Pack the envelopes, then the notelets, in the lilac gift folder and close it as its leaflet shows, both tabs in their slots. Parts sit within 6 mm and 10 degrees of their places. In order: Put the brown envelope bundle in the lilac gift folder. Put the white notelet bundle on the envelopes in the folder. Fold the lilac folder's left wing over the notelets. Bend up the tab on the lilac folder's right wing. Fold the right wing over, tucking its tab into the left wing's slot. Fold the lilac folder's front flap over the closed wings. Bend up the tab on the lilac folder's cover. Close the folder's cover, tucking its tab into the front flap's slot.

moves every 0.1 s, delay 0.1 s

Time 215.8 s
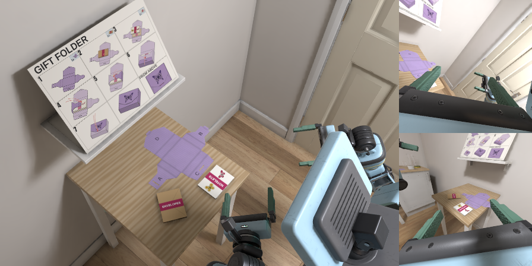C555 R590771428402520498492473596110e684826429 L541735367513513598591459493110e500795294

hold
R500497500e507493502 L500497500e499495497
R500489499e517479504 L501489499e498486491
R501481499e522468504 L501481499e499478488
R501479500e521465502 L501479499e500476489
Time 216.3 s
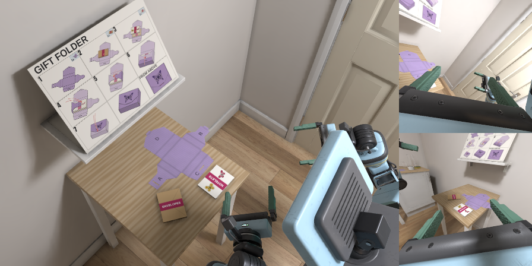C555 R590768428402520498492473596110e687822430 L541732367513513598591459493110e499792293

R500484500e518470501 L499483500500500500500e500480491
R499490501e515477502 L498490501e500487492
Re511487501 Le500495495
hold
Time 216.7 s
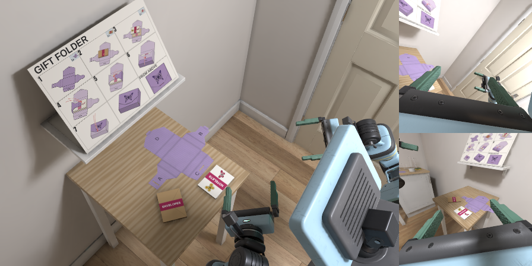C555 R590762428402520498492473596110e695809430 L541726367513513598591459493110e499783289

R500500500
hold
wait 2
B502497502
B505493504
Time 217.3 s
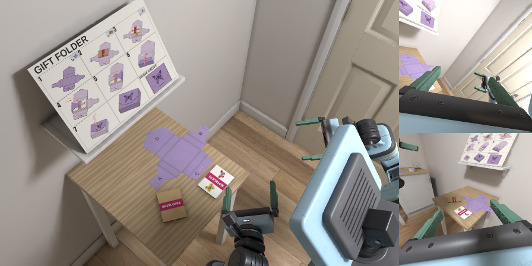C555 R590762428402520498492473596110e696808430 L541726367513513598591459493110e499783288

L500500502 B508488506
B510484509
B512481511
B514478513
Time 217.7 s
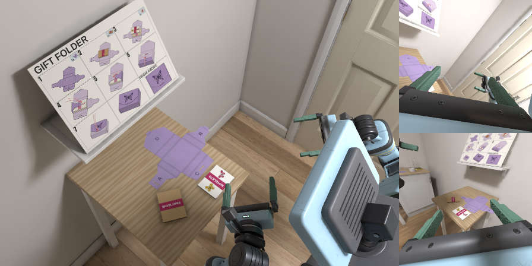C555 R589762433402520496491473596110e695808437 L541726371511513599591459495110e500783291

B517475514
B519472516
B521469517
B522467519
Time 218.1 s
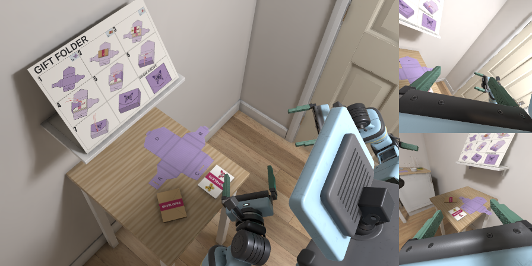C555 R586762443402520492487473595110e691808452 L540726379507513599591459499110e503783298

B523465520
B524464521
B524463521
B525463521
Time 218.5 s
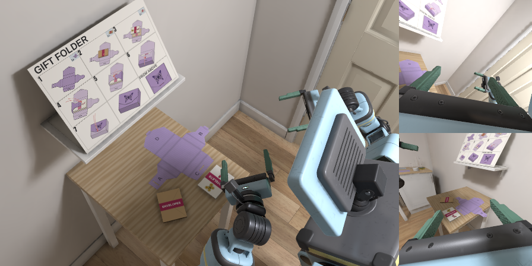C555 R581762458403520486481473594110e685808473 L539726391501513599591459504110e507783308

B525463521
B525463522
B525463521
B524464520
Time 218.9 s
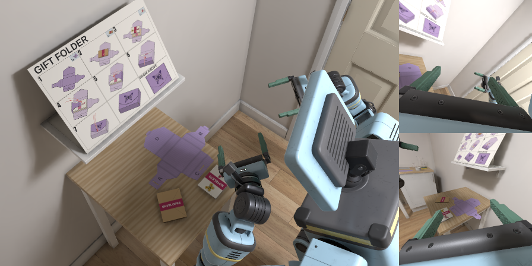C555 R574762473404520480475473593110e677808495 L536726404495513599590459510110e510783319

B523465520
B522467519
B520470517
B518473515
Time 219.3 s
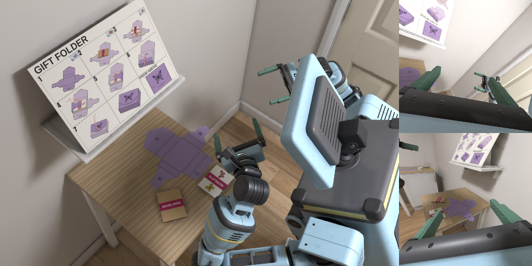C555 R567762487406520474469473591110e669808516 L533726416489513599590459516110e512783330

B516476514
B514479512
B511482510
B509486508
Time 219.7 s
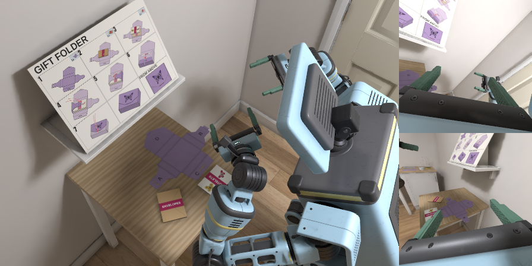C555 R561762497407520470465473590110e662808529 L531726425484513598589459520110e513783337

B507490506
B504494504
hold
hold
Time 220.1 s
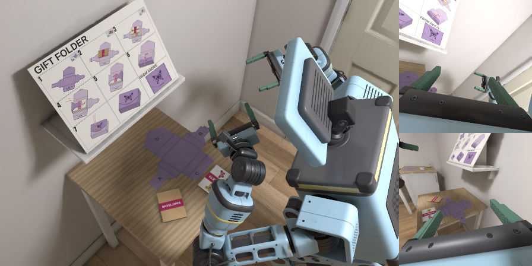C555 R558762501407520468464473589110e658808536 L529726428483513598589459521110e514783340

hold
hold
hold
hold
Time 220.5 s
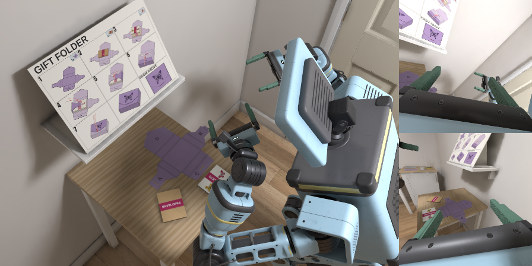C555 R558762501407520468464473589110e658808535 L530726428483513598589459521110e514783340

hold
L489522493493501501500
L478544487486503502500
L473551483484503502500
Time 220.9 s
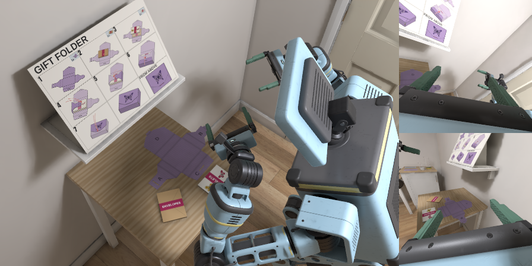C555 R558762501407520468464473589110e658808536 L526732426483520597589462523110e515785338

L473551483483503502500
L474551484483503502500
L474551484483503502497
L474551483483503502500
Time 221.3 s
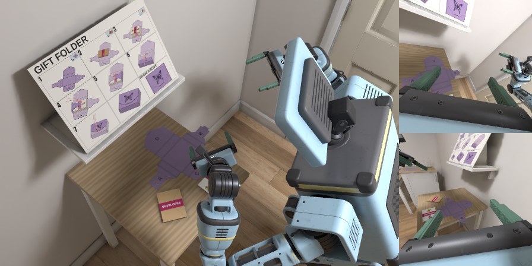C555 R558762501407520468464473589110e658808536 L515755420487543590592471527110e520792325

L474551482483503502500
L473552482483503502500
L473551482483503502500
L474550482483503502500
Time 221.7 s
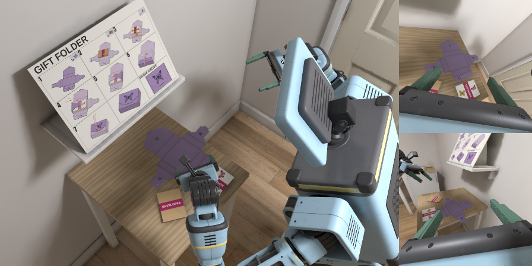C555 R558762501407520468464473589110e658808536 L503777412489563577594482528107e525795317

L474550482483503502500
L473551482483503502500
L474550482483503502497
L474550481483503502500
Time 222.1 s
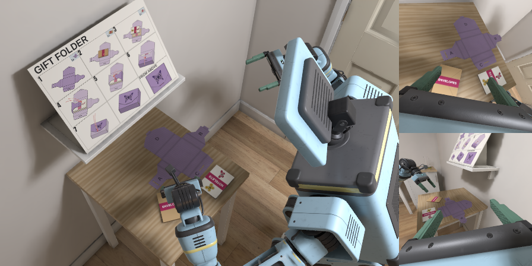C555 R558762501407520468464473589110e658808536 L491799405490580559596492527106e526796314

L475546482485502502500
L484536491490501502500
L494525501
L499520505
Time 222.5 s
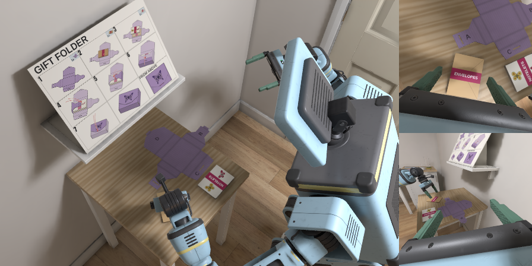C555 R558762501407520468464473589110e658808536 L482817400489589544597500524104e527797315

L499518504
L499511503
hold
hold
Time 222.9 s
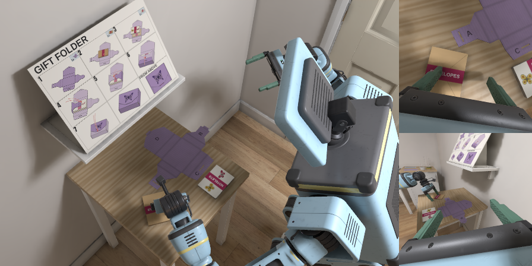C555 R558762501407520468464473589110e658808536 L482823402489589544597500524104e528800316

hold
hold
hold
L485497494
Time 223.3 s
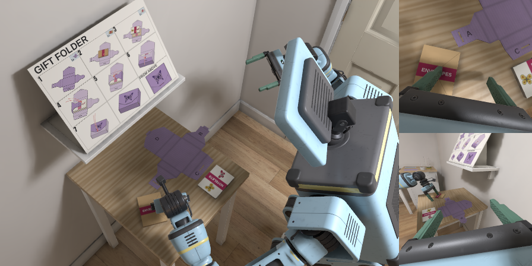C555 R558762501407520468464473589110e658808536 L482822402489589544597500525104e528800316

L471494489500499500500
L470499491
L478505495
L488505498499499500500
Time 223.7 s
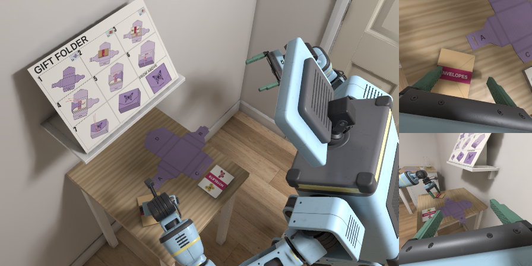C555 R558762501407520468464473589110e658808536 L471822399489589544597500525104e525798318

hold
hold
hold
hold
L493500498
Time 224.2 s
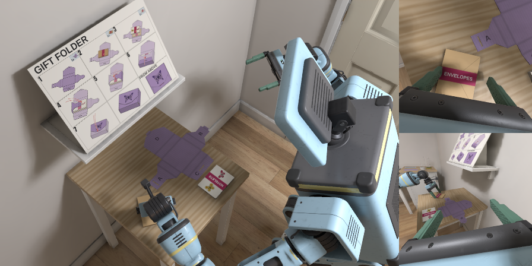C555 R558762501407520468464473589110e658808536 L469823398488589543597500526104e525798320

L487501497501500500500
L490501498
hold
hold
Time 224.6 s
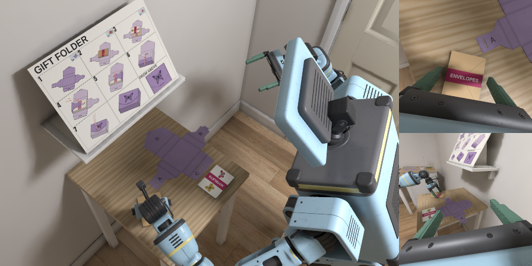C555 R558762501407520468464473589110e658808536 L466823398489589544597499526104e524798321

hold
hold
L499505501
L499509502499500501500
L500507502
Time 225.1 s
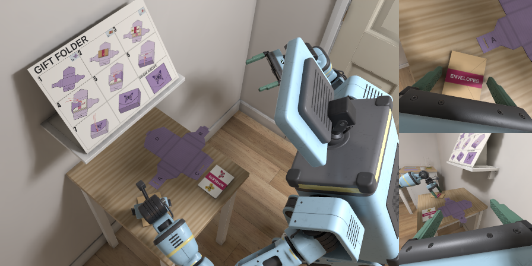C555 R558762501407520468464473589110e658808536 L465824398488589544597500526104e524798321

L501502501500500500500
hold
L500500500
L500500500500500500496
hold
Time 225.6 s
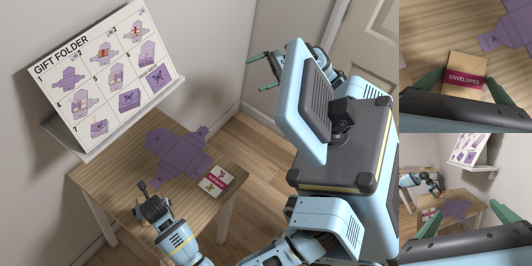C555 R558762501407520468464473589110e658808536 L466825398488589544597500526104e524799321

L500500500500500500496
L500500500500500500496
hold
L500500500500500500496
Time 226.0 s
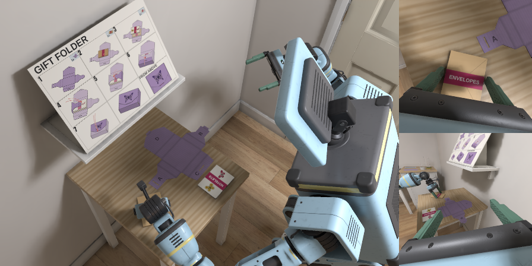C555 R558762501407520468464473589110e658808536 L466825398488589544597500526096e524799321

hold
L500500500500500500496
hold
L500500500500500500496
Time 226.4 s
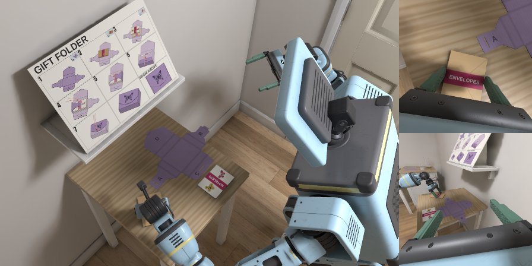C555 R558762501407520468464473589110e658808536 L466825398488589544597500526088e524799321

hold
L500500500500500500496
L500499500
L500496500
L500491501500499500500
L501484505500496500500
L503479510500492500500
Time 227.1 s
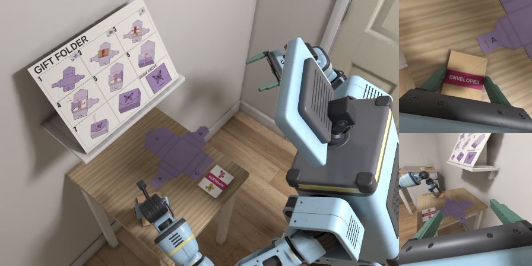C555 R558762501407520468464473589110e658808536 L466823399488589544596500527087e524798322

L503484513500487500500
L504494514500484500500e498505510
L504499516500482500500
L505500517500481500500
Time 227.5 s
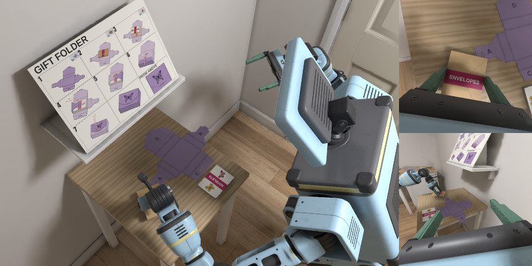C555 R558762501407520468464473589110e658808536 L467817403480589541590500543087e523798325

L505500517500482500500
L505500516500482500500
L505500517500482500500
L506500517500481500500
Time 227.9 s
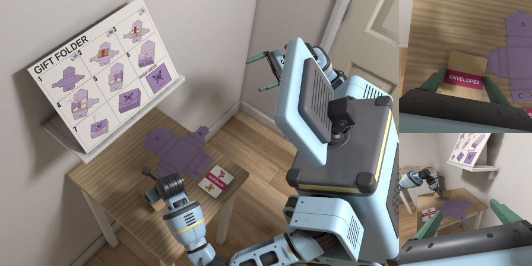C555 R558762501407520468464473589110e658808536 L469817411469589534574500567087e522800331

L506500516499481500500
L506500516500482500500
L506500516500482500500
L506500517500482500500e494493521
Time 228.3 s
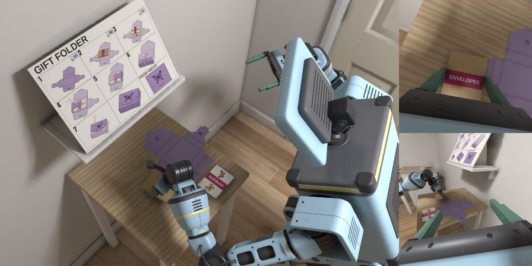C555 R558762501407520468464473589110e658808536 L472817418461589524553501585087e521802340

L506500517500482500500e491484517
L506500515500481499500e490482517
L506500515500481499500e491482519
L506499516500482500500e492481521
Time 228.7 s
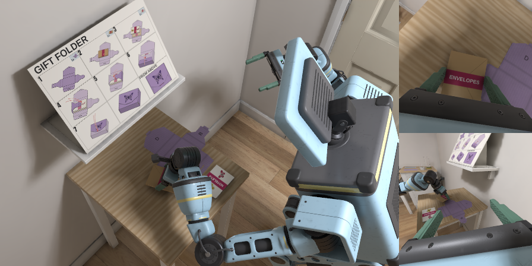C555 R558762501407520468464473589110e658808536 L475817425456589512527500596087e518797348

L507499516500482500500e493481522
L507500516500481500500e494481524
L507500516500481500500e496481525
L507500516500482500500e497480526
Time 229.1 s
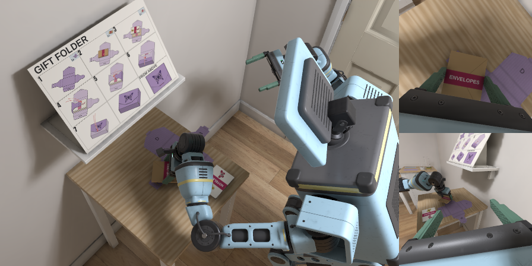C555 R558762501407520468464473589110e658808536 L478817431454589499499501600087e515789358

L507500516500482500500e499480526
L508499516500481500500e501481527
L508499516500481500500e502480528
L508500516500482500500e504481528
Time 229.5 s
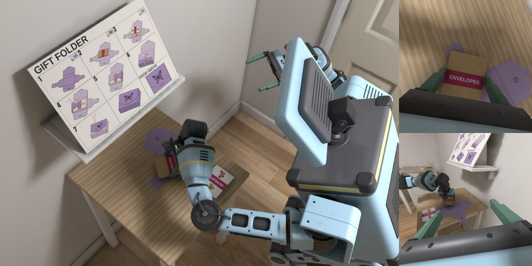C555 R558762501407520468464473589110e658808536 L481817438456589486471501596087e515780370

L508499516501482500500e505479528
L508499516501482500500e507480529
L508500516500481500500e511487530
L508500517500481500500e513488533
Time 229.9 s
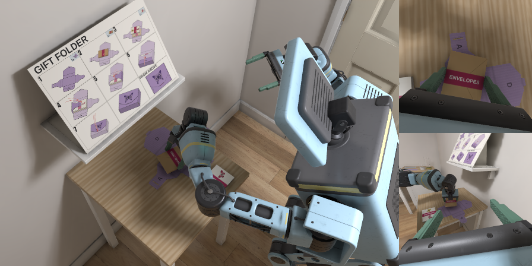C555 R558762501407520468464473589110e658808536 L485818445462589475446500584087e517771382

L507500515500482500500e514490530
L506502512500483500500e515496526
L506509511501488500500
L505516509500493500500
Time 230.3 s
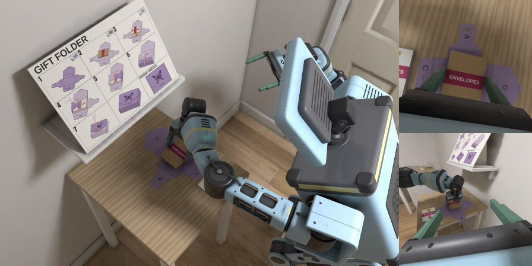C555 R558762501407520468464473589110e658808536 L488818451470589465425500566087e524768396

L502512505
hold
L500500500
hold
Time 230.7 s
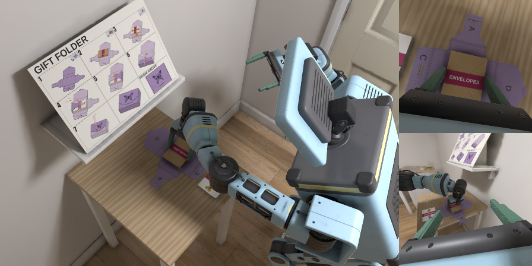C555 R558762501407520468464473589110e658808535 L490822454473589463420500561087e527770400

hold
L503504499500500500490
L505507497
L504506498
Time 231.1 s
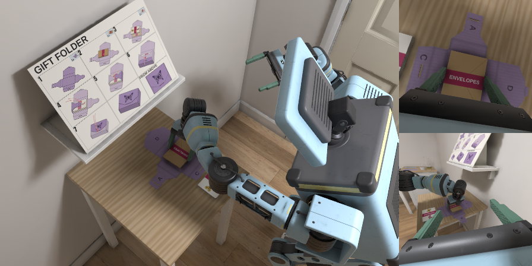C555 R558762501407520468464473589110e658808535 L491824454472589464421500561087e527770400

L501503499500500500516
hold
hold
hold
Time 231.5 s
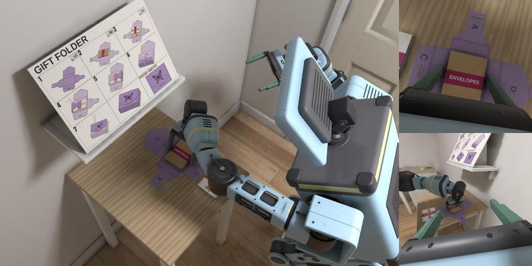C555 R558762501407520468464473589110e658808535 L491825453472589464421500561103e526771398

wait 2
L500493500
L500486500
L501482498500505500500
L503482496500510501500e490486484
